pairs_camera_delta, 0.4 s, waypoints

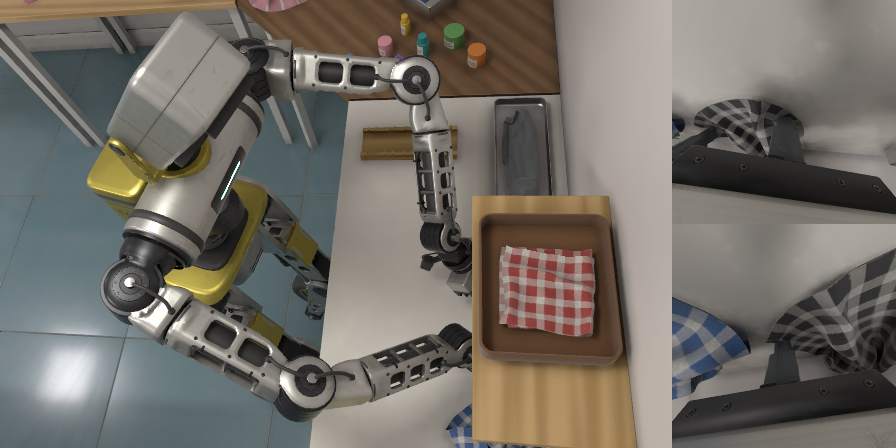R 364 286 1157, 73 37 57, 10 -89 44, 0. L 330 140 1240, 64 57 52, 46 -82 34, 0. Base. Camera 1222, -17 -45 -88

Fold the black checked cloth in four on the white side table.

R: position x=-24 y=+0 z=+11 rotation rx=+1.7 ry=+0.9 rz=+6.8 grip=+2 | L: position x=-9 y=-19 z=+17 rotation rx=+0.2 ry=-7.6 rz=-6.8 | base forward=+0 left=+0 turn_left=+0.0
